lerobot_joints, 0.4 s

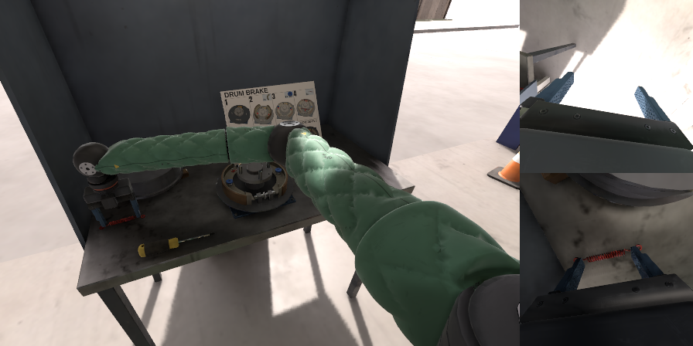R joints 80 19 -89 88 -100 87 74, 807 75 843, 0 0 -100, -8 -100 0, 84. L joints 124 89 -108 123 99 -103 35, 541 537 1097, 0 0 -100, 0 100 0, 110. Torso joints 626. Base. Head -29 36. Camera 139 -37 1401, 71 -39 -59, -48 -88 1
{"right_j1.pos": 80.2, "right_j2.pos": 18.9, "right_j3.pos": -89.1, "right_j4.pos": 87.9, "right_j5.pos": -99.5, "right_j6.pos": 87.0, "right_j7.pos": 73.8, "right_grip.pos": 76, "left_j1.pos": 124.2, "left_j2.pos": 88.9, "left_j3.pos": -107.9, "left_j4.pos": 123.3, "left_j5.pos": 99.2, "left_j6.pos": -103.1, "left_j7.pos": 35.3, "left_grip.pos": 100, "t1.pos": 625.9, "forward.pos": 0.0, "left.pos": 0.0, "turn_left.pos": 0.0, "pan.pos": -28.7, "tilt.pos": 35.8}

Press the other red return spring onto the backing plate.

{"right_j1.pos": 80.1, "right_j2.pos": 18.8, "right_j3.pos": -89.2, "right_j4.pos": 87.7, "right_j5.pos": -99.7, "right_j6.pos": 86.8, "right_j7.pos": 73.8, "right_grip.pos": 40, "left_j1.pos": 124.2, "left_j2.pos": 89.0, "left_j3.pos": -107.9, "left_j4.pos": 123.3, "left_j5.pos": 99.3, "left_j6.pos": -103.1, "left_j7.pos": 35.3, "left_grip.pos": 100, "t1.pos": 625.9, "forward.pos": 0.0, "left.pos": 0.0, "turn_left.pos": 0.0, "pan.pos": -28.6, "tilt.pos": 35.8}
